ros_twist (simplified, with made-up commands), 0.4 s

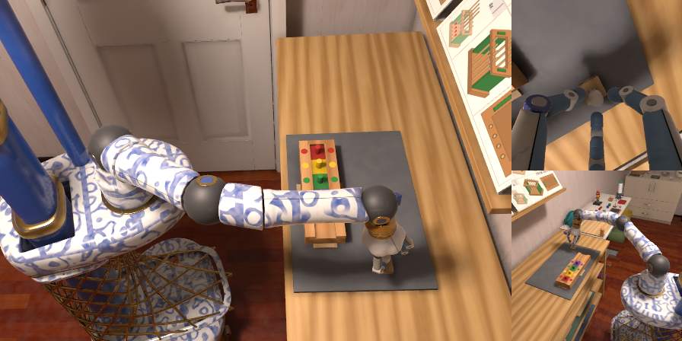R 597 -396 74, 24 0 -97, 25 -97 6, 34, tips 0 -25 147, 21 12 146, -22 13 146. Base. Camera 203 -817 1093, 14 59 -79, 95 -31 -6

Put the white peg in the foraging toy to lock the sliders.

twist: {linear: {x: 0.004, y: 0.000, z: -0.024}, angular: {x: 0.00, y: 0.00, z: 0.00}}
gripper: {position: 0.034}
thumb: {thumb_x: 0.000, thumb_y: 0.000, thumb_z: 0.000}
index: {index_x: 0.000, index_y: 0.000, index_z: 0.000}
middle: {middle_x: 0.000, middle_y: 0.000, middle_z: 0.000}
cmd_vel: {linear: {x: 0.000, y: 0.000}, angular: {z: 0.000}}
